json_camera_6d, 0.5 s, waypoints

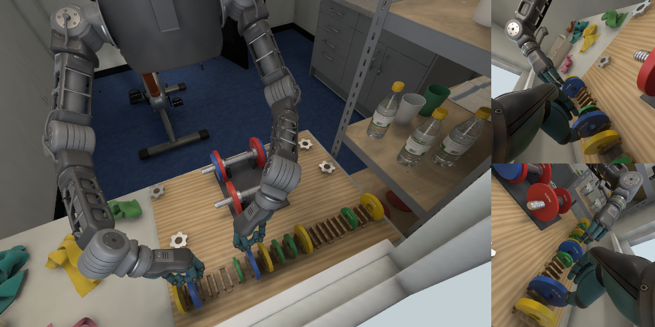R -149 295 603, 21 83 53, 91 -35 20, 24, tips 15 27 124, 24 67 126, 6 66 126, -10 40 67. L 21 214 645, 19 83 53, 91 -35 21, 24, tips 15 -27 124, 24 -66 125, 6 -66 125, -10 -40 66. Base. Camera 788, -7 -63 -77
{"right": {"position": [-0.149, 0.295, 0.603], "rotation": [-0.348, -0.439, 0.828, 0.914, -0.355, 0.196], "gripper": 0.024, "thumb": [0.015, 0.027, 0.124], "index": [0.024, 0.067, 0.126], "middle": [0.006, 0.066, 0.126], "ring": [-0.010, 0.040, 0.067]}, "left": {"position": [0.021, 0.214, 0.645], "rotation": [-0.359, -0.443, 0.821, 0.913, -0.350, 0.211], "gripper": 0.024, "thumb": [0.015, -0.027, 0.124], "index": [0.024, -0.066, 0.125], "middle": [0.006, -0.066, 0.125], "ring": [-0.010, -0.040, 0.066]}, "base": [0.000, 0.000, 0.000]}

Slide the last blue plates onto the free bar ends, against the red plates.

{"right": {"position": [-0.149, 0.298, 0.602], "rotation": [-0.351, -0.437, 0.828, 0.914, -0.350, 0.202], "gripper": 0.024, "thumb": [0.015, 0.028, 0.124], "index": [0.024, 0.066, 0.126], "middle": [0.006, 0.066, 0.126], "ring": [-0.010, 0.040, 0.067]}, "left": {"position": [0.014, 0.235, 0.635], "rotation": [-0.350, -0.438, 0.828, 0.918, -0.338, 0.209], "gripper": 0.024, "thumb": [0.015, -0.027, 0.124], "index": [0.024, -0.066, 0.125], "middle": [0.006, -0.067, 0.125], "ring": [-0.010, -0.040, 0.066]}, "base": [0.000, 0.000, 0.000]}
